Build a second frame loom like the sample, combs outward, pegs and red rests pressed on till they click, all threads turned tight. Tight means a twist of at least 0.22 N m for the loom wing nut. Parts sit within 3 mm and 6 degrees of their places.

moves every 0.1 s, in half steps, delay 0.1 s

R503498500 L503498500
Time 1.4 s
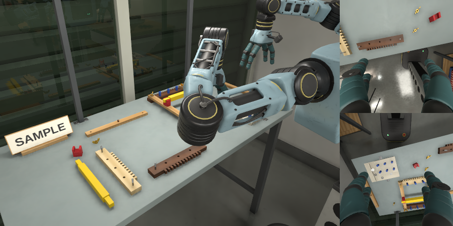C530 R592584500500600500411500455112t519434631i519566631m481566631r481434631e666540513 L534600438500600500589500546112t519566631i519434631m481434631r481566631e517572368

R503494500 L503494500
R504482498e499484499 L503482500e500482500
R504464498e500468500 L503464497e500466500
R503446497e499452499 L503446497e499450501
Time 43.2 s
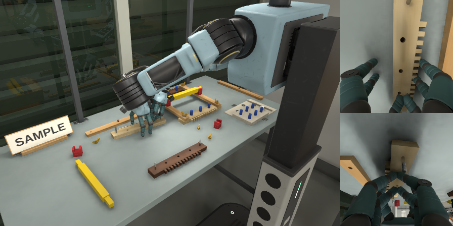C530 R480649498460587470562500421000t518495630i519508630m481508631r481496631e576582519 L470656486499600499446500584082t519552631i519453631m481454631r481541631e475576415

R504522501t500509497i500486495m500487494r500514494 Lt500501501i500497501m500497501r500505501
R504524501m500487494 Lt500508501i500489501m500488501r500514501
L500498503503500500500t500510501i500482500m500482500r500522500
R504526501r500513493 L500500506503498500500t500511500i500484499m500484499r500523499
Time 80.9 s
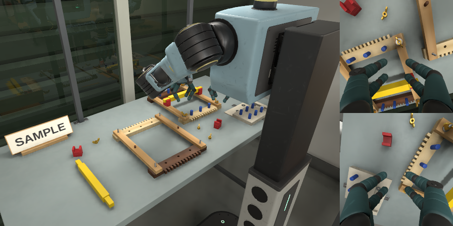C530 R562633517500600500411500545037t519473631i519527631m481526631r481473631e631557542 L517633518499600500405499469036t519526631i519474631m481474631r481526631e488584448

R500498497
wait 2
Lt500502501i500498501m500498501r500502500
Lt500512503i500488503m500488503r500512502
Lt500526503i500474503m500474503r500526502
Lt500533500i500466500m500466500r500534500
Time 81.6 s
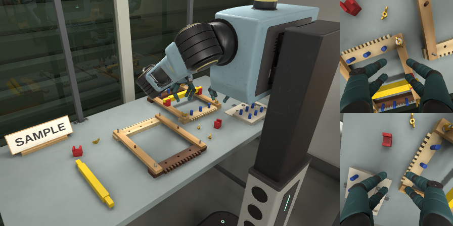C530 R562633517500600500411500545037t519473631i519527631m481526631r481473631e631557542 L517633518499600500405499469043t519530632i519471632m481471632r481529632e488584448

Lt500526498i500470498m500470498r500529498
Lt500516497
Lr500509498
Li500497499m500497499
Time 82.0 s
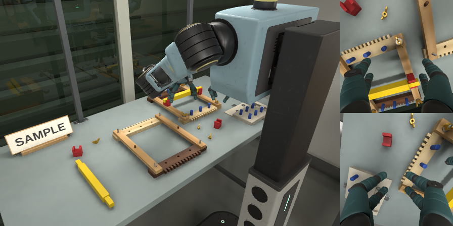C530 R562633517500600500411500545037t519473631i519527631m481526631r481473631e631557542 L517633518499600500405499469110t519563632i519437632m481437632r481562632e488584448

hold
Rt500498501i500502501m500502501r500498501
Rt500489503i500512503m500512503r500489503
Rt500475503i500526503m500525503r500475503
Rt500470500i500534499m500534499r500467499
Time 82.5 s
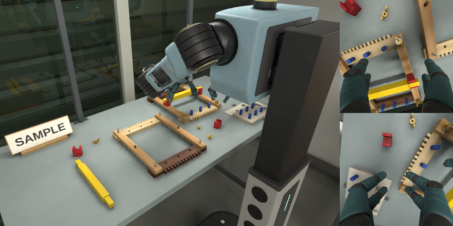C530 R562633517500600500411500545043t519470632i519529632m481529633r481470633e631557542 L517633518499600500405499469112t519566631i519434631m481434631r481566631e488584448

Rt500472497i500529497m500529497r500471497
hold
hold
hold
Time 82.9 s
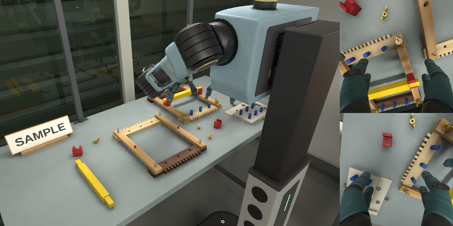C530 R562633517500600500411500545110t519436632i519563632m481562632r481438632e631557542 L517633518499600500405499469112t519566631i519434631m481434631r481566631e488584448

hold
B499497497
B498489487
B495477472
